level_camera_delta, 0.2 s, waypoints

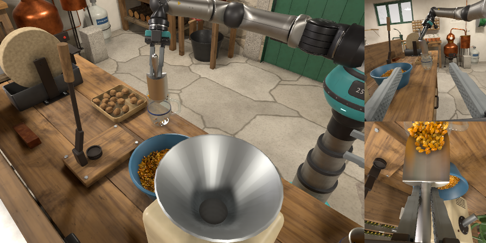R -96 465 765, -8 81 -58, 99 3 -9, 17. L 423 483 444, -81 -7 58, 58 -1 81, 80. Camera 723, -1 67 74, 100 1 0

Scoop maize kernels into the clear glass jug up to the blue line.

R497494511488504500483 L500500500
